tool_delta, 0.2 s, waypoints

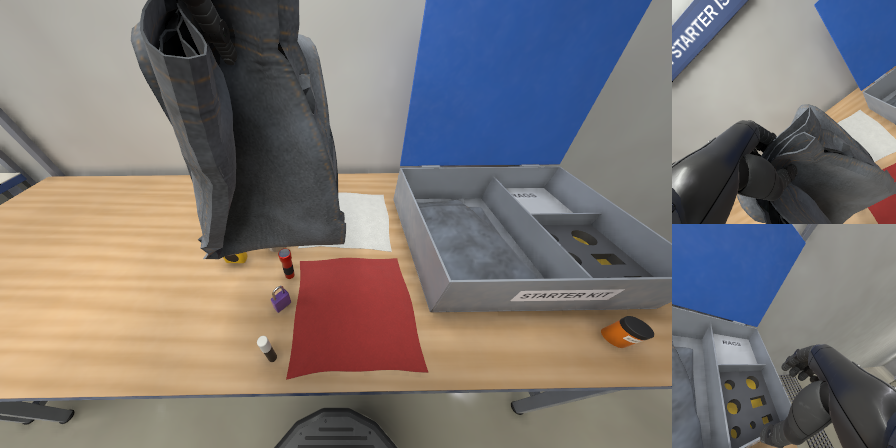R 527 191 271, 20 95 24, 62 -31 73, 78, tips 15 0 124, 21 93 126, 4 93 125, -13 93 122, -27 92 108. L -115 28 287, 0 98 18, -1 18 -98, 6, tips 22 -44 122, 20 -67 126, 4 -61 126, -12 -56 122, -28 -57 110. Base. Head 0 38. Camera 523, 0 69 72, 100 0 0

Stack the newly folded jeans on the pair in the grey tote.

R501499499499500500500t500500500i500500500m500500500r500500500l499503499 L499500498500500500494t501463474i500531487m501515492r500502500l500500500 B506383499 E501500
